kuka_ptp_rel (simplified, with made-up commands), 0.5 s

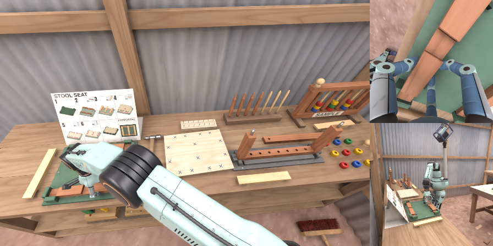R joints -55 70 52 -2 52 53, 365 574 814, -1 7 -100, 100 6 -1, 40, tips 0 -38 145, 18 13 143, -21 12 144. Torso joints 313. Base. Head -5 48. Camera 48 203 1563, 67 -6 -74, -9 -100 0

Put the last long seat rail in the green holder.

PTP_REL {A1 0.04, A2 1.65, A3 -1.22, A4 -0.01, A5 -0.40, A6 -0.02}
GRIP(24.9)
